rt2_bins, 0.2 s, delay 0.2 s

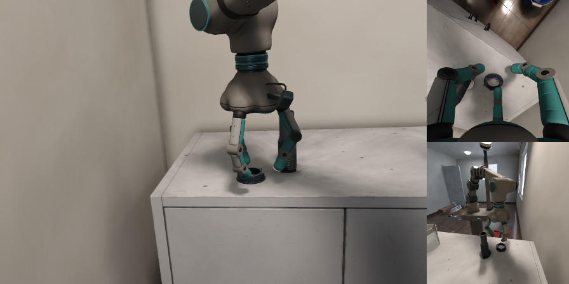R 528 432 953, 0 0 -100, -8 100 0, 66, tips 0 -43 179, 37 21 179, -37 21 179. Camera -175 385 1220, 94 17 -30, 16 -98 -7

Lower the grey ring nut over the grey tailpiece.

0 138 131 125 128 127 100 163 128 128 128 128 128 128 128 128 128
